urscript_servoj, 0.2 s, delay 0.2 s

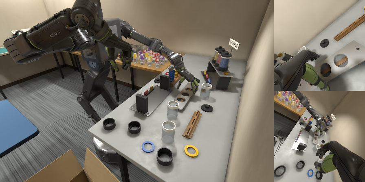R joints 125 81 -104 98 124 -83 -43, 402 -371 363, 0 0 -100, 46 89 0, 18, tips 15 30 124, 24 63 125, 6 63 125, -10 40 66, -21 39 60. L joints 60 18 -72 71 35 -60 46, 619 61 61, 0 0 -100, -99 16 0, 96, tips 15 10 124, 21 -103 125, 4 -104 125, -12 -105 121, -28 -102 103. Torso joints 465. Base. Camera 700 -810 573, -40 75 -53, 90 44 -6
servoj([2.1894, 1.4199, -1.8196, 1.7044, 2.1579, -1.4496, -0.7426]) # right
rq_move(208) # right
set_thumb([0.015, 0.030, 0.124]) # right
set_index([0.024, 0.063, 0.125]) # right
set_middle([0.006, 0.063, 0.125]) # right
set_ring([-0.010, 0.040, 0.066]) # right
set_little([-0.021, 0.039, 0.060]) # right
servoj([1.0540, 0.3227, -1.2501, 1.2412, 0.6142, -1.0547, 0.8104]) # left
rq_move(0) # left
set_thumb([0.015, 0.010, 0.124]) # left
set_index([0.021, -0.103, 0.125]) # left
set_middle([0.004, -0.104, 0.125]) # left
set_ring([-0.012, -0.105, 0.121]) # left
set_little([-0.028, -0.102, 0.103]) # left
set_torso([0.465])
set_base([0.000, 0.000, 0.0000])

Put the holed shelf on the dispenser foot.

servoj([1.0087, 0.2910, -1.2637, 1.1667, 0.5699, -0.9833, 0.8068]) # left
set_index([0.022, -0.103, 0.125]) # left
set_middle([0.004, -0.103, 0.125]) # left
set_base([0.000, 0.000, 0.0001])
